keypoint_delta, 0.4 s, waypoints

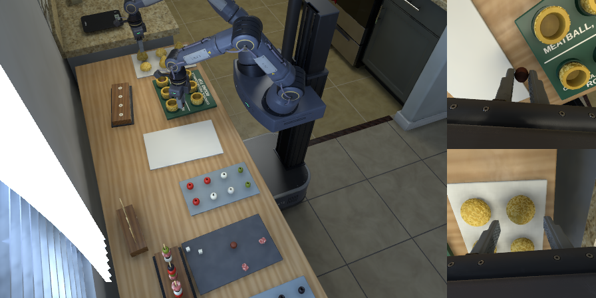R -429 1103 1569, 0 100 0, -35 0 94, 67. L -183 1080 1123, 1 100 0, 29 0 96, 21. Base. Camera 1191, 0 78 63, 100 0 0

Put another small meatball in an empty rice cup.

R500500500 L437508609508499491492500508 B500500500
